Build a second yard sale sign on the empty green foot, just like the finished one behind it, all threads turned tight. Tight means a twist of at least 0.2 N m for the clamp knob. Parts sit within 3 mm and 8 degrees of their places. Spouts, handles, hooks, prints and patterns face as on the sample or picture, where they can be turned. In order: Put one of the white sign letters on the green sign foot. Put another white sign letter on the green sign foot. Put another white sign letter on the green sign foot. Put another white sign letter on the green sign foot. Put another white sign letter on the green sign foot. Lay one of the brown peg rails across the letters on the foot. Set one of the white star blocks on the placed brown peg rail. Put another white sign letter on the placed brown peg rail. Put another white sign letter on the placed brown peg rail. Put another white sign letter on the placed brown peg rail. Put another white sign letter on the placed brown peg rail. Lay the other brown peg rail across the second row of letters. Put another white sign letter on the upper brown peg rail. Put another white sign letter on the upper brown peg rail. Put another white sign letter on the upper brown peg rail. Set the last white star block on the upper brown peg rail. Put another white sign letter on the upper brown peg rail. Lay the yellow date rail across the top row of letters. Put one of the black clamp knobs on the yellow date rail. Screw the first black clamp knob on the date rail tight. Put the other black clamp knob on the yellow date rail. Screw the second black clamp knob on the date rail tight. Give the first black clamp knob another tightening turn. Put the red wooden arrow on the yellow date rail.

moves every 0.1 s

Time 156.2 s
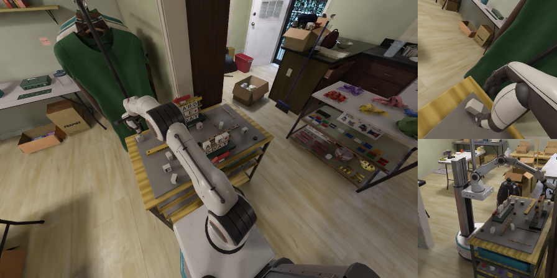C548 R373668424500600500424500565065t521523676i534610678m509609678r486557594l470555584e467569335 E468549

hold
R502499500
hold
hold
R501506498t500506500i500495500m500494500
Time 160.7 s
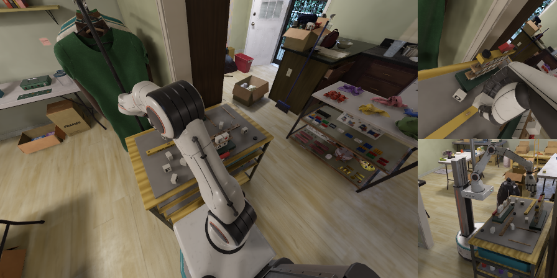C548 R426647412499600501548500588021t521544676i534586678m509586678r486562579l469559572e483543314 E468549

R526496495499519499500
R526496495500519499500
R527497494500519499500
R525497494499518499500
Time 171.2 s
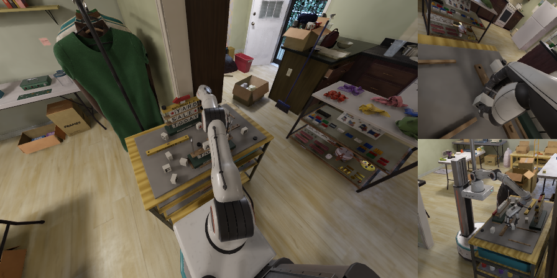C548 R524682458500600501595501468021t521543676i533586677m509586677r486558585l470558576e505593364 E468549

R499489498
R498479497500498500500r499501497l500501497
R494466493500492500500
R490458489500487500500r500502498
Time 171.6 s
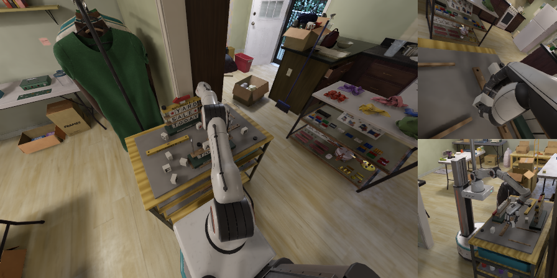C548 R523676457499600501596501471021t521543676i533586677m509586677r486558581l469559573e505585361 E468549

R488458485500485500500
R487465483500483500500
R486471482500482500500
R487475481499481500500
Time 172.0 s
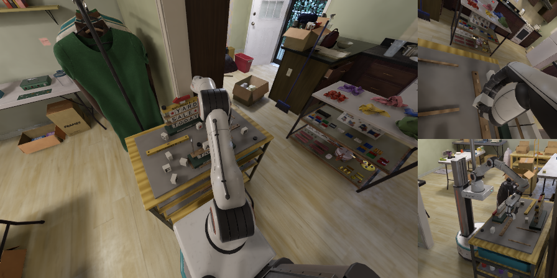C548 R517659450499600501600501499021t521543676i533586677m509586677r486560580l469559573e504563348 E468549

R489479481499482500500
R489482481500482500500
R489484480500482500500
R490486479500482500500
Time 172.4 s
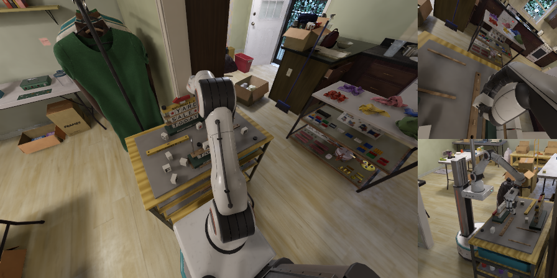C548 R512651442499600501596501527021t521543676i533586677m509586677r486560580l469559573e504549335 E468549

R491489479500482501500
R491490479500482501500
R492491478500482500500
R491492478500482500500
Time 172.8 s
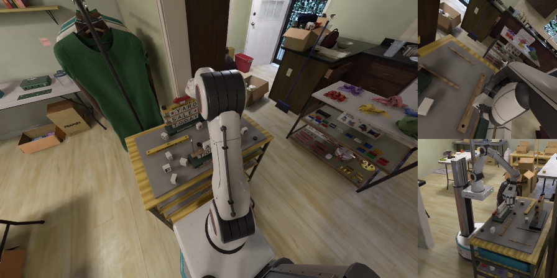C548 R508647433499600500585500553021t521543676i533586677m509586677r486560580l469559573e507539321 E468549

R491493478499482501500
R492494478499482501500
R492494478500482500500
R491494478500481500500
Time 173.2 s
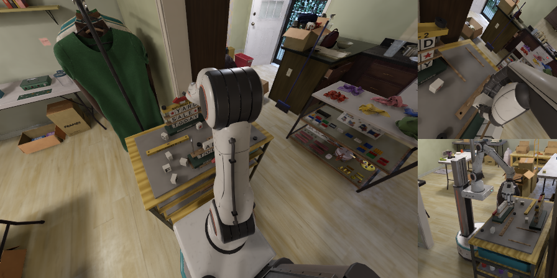C548 R504645424500600500566501575021t521543676i533586677m509586677r486560580l469559573e510533308 E468549

R491495479500482501500
R491496479500482501500
R490496479499482501500
R490496479499482501500
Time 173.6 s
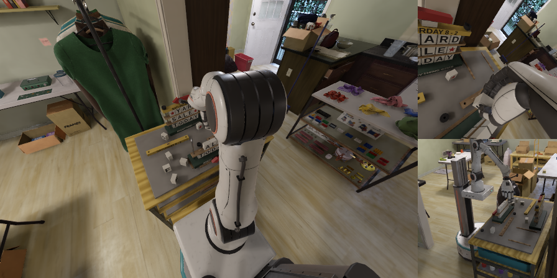C548 R500643415500600499543501590021t521543676i533586677m509586677r486560580l469559573e513529296 E468549

R491496480500482501500i499488497r499501499
R491496480500482501500
R491497480499482501500
R491497480499482501500
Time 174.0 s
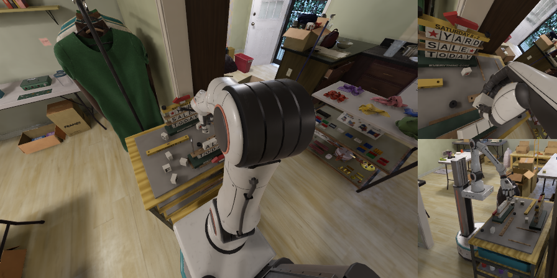C548 R495642406500600499516501599021t521543676i534586678m509586678r485560579l469559572e516528286 E468549

R490498480500481500500
R491498481500482500500
R491499481499482501500
R492499481499482501500
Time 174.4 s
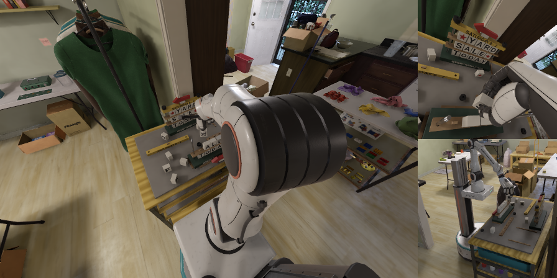C548 R491642397502600499488501599021t521543676i534586678m509586678r485560579l469559572e518528278 E468549

R492501480500483501500
R492502481500483501500
R492504481499483501500
R492505481499483501500
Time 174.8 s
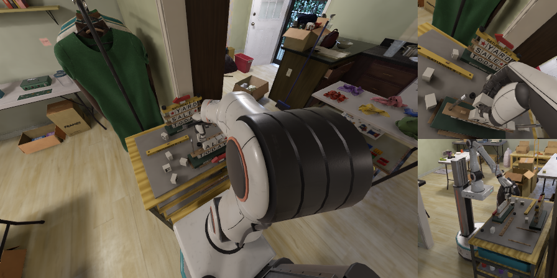C548 R488643389502600500462500593021t521543676i534586678m509586678r485560579l469559572e519528272 E468549

R494507485500486501500
R497510490499491501500
R498508495499495501500
hold
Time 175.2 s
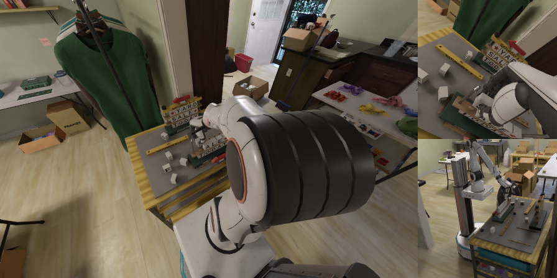C548 R486646384502600501448500586021t521543676i534586678m509586678r485560579l469559572e519528272 E468549

hold
hold
R501501499499501502500
R501504497500501503500
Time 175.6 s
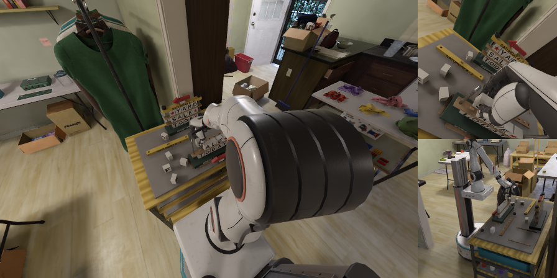C548 R485647384500600500448500586021t521543676i534586678m509586678r485560579l469559572e518528272 E468549

R501512498
R501520499500500501500
R501525500
R501525499
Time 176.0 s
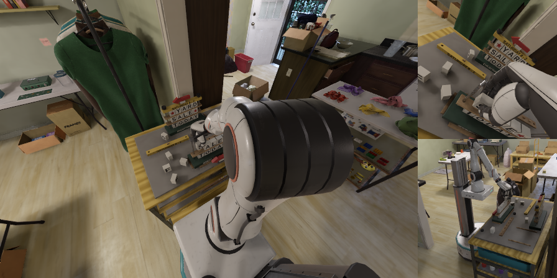C548 R485653384498600500448499586021t521543676i534586678m509586678r485561579l469559572e518528278 E468549

R501517499
R500510499
R500507499
R500508498
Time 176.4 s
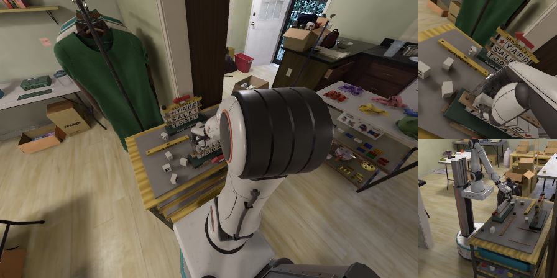C548 R485660384498600501448498586021t521543676i534586678m509586678r485560579l469559572e517528283 E468549

R501505499
hold
hold
Rt502518495i498491497m499491496
R500500499t501506499i499497499m500497499
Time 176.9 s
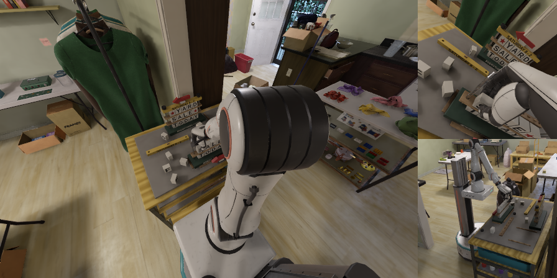C548 R485662384498600501448498586021t521543676i534586678m509586678r485560579l469559572e517528284 E468549

Rt500499500i500501500m500501500
R501499499t500499500i500501500m500501500
Rt500498500i500502500m500502500
Rt500498500i500502500m500502500
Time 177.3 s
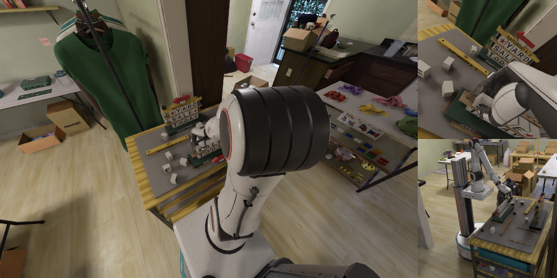C548 R486661384498600501448498586025t521541676i534588678m509588678r485560579l469559572e517528283 E468549

Rt500494500i500507500m500507500r500499502l500499502
Rt500495500i500508500m500508500r501496504l500500504
Rt500498500i500506500m500505500r500498509l500498504
R500498500i500502500r500499506l501497508
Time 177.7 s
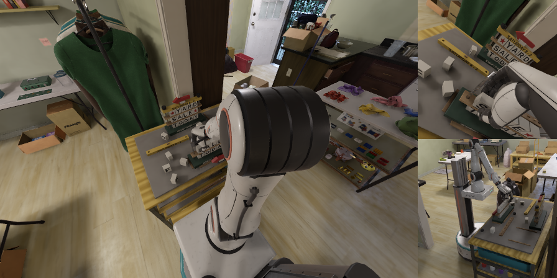C548 R486661384498600501448498586038t521536676i534596678m509596678r486557584l468559576e517528283 E468549

R500491500r500500504l501498505
R500482500500501500500r500500503l501500504
R501474501500504500500r500500503l501500502
R502470502499507500500r500500503l501499503
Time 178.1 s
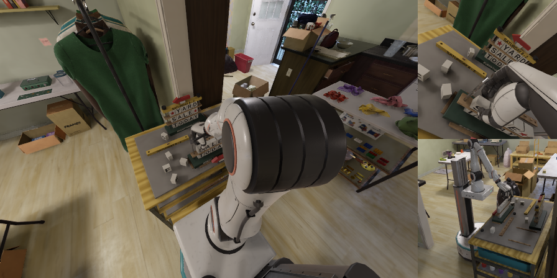C548 R486656384498600501450498586037t521537676i534596678m509596678r486557589l469557581e518528277 E468549

R502472505498509499500r500500503l500500502
R501481510498511499500r500500503l500500502
R499489516499513499500
R497497520499514499500r500500502l501499501
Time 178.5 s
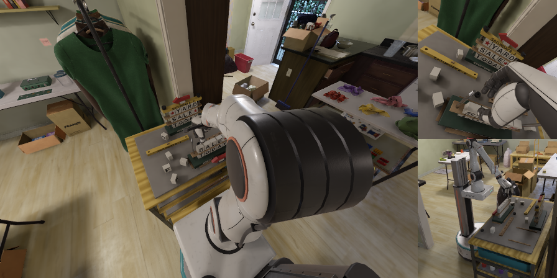C548 R486646388499600499466501594037t521537676i534596678m509596678r486557593l469556584e519528273 E468549

R495503523499514500500
R496508523499513500500
R496511522499513500500
R497513520500514500500
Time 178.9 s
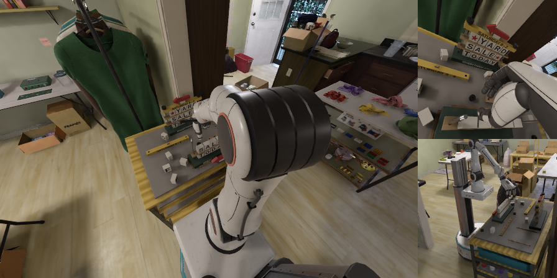C548 R485649397499600496486504599037t521537676i534596678m509596678r486557594l470555585e516528284 E468549

R498516518501514500500
R499518516501513500500
R499520514501513499500
R499522513502513499500
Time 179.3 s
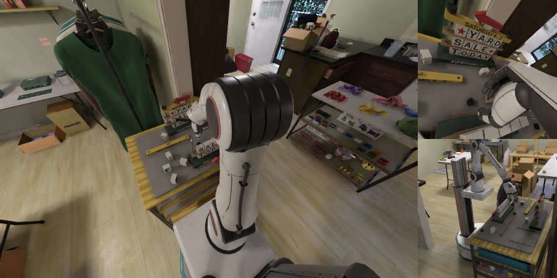C548 R484656405498600497507503600037t521537676i534596678m509596678r486557594l470555585e512529295 E468549

R498523512503512499500
R498520510503510499500
R498516507503507499500
R499510503502504499500
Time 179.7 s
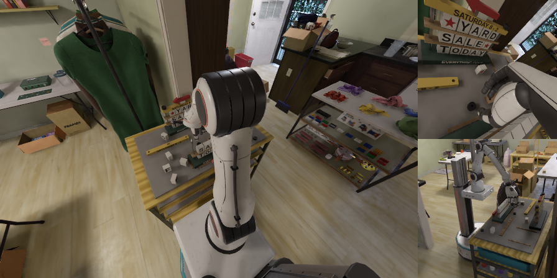C548 R483665410499600501521499598037t521537676i534596678m509596678r486557594l470555585e508532305 E468549

hold
hold
R501499499
hold
